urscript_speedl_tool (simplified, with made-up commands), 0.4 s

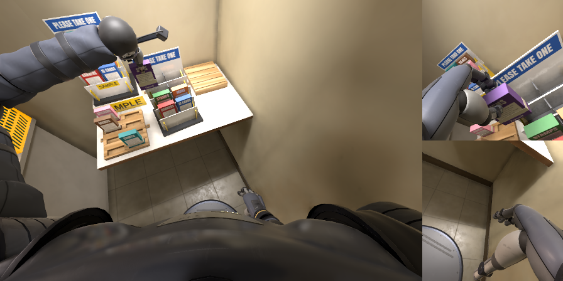R 141 684 59, -11 99 -6, -9 5 99, 96, tips 15 -12 123, 21 106 124, 4 106 125, -13 107 122, -28 104 102. L -262 315 501, -13 96 25, 43 28 -86, 21, tips 15 -28 124, 24 -64 125, 6 -65 125, -10 -42 56, -22 -42 51. Base. Camera 1435, 0 87 50, 100 0 0

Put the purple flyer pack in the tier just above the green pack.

right: speedl(in_tool([0.000, 0.000, 0.000, 0.00, 0.00, 0.00]), a=5)
right: rq_move(0)
right: set_thumb([0.000, 0.000, 0.000])
right: set_index([0.000, 0.000, 0.000])
right: set_middle([0.000, 0.000, 0.000])
right: set_ring([0.000, 0.000, 0.000])
right: set_little([0.000, 0.000, 0.000])
left: speedl(in_tool([0.068, -0.008, 0.020, -0.02, -0.01, -0.02]), a=5)
left: rq_move(238)
left: set_thumb([0.000, 0.000, 0.000])
left: set_index([0.000, 0.000, 0.000])
left: set_middle([0.000, 0.000, 0.000])
left: set_ring([0.000, 0.000, 0.000])
left: set_little([0.000, 0.000, 0.000])
set_base([0.000, 0.000, 0.000])
